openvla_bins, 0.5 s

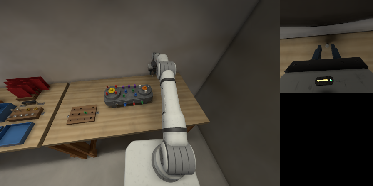R 134 -213 1064, -3 46 89, 99 -10 9, 33. Base. Head -3 49. Camera 725, 0 -65 -76

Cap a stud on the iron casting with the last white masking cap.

130 139 143 130 128 128 56 128 128 128 128 128
